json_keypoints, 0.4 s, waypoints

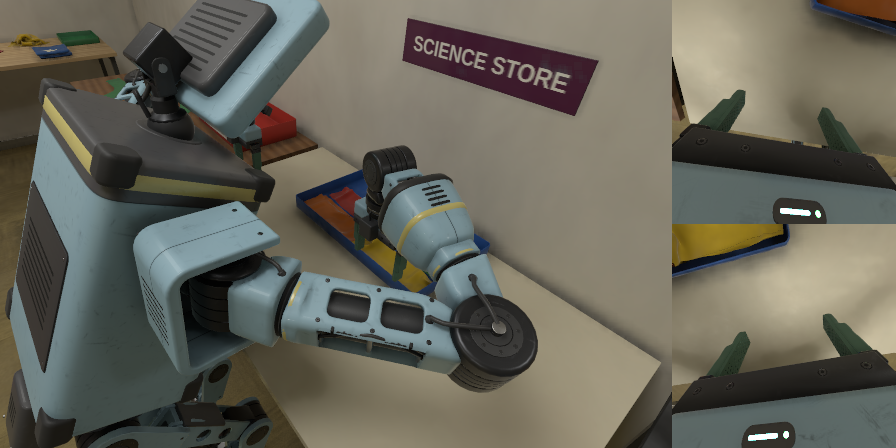R 379 -250 193, 1 0 -100, -5 -100 -1, 100. L 380 253 191, -1 0 -100, -6 -100 0, 100. Base. Camera -61 -605 714, 53 58 -62, 75 -66 2
{"right": {"points": [377.9, -250.9, 312.8, 381.8, -190.2, 193.1, 375.5, -310.5, 192.5]}, "left": {"points": [381.0, 253.4, 311.0, 376.5, 193.3, 191.2, 384.0, 312.8, 190.8]}, "base": [0.0, 0.0, 0.000]}

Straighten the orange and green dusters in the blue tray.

{"done": true}
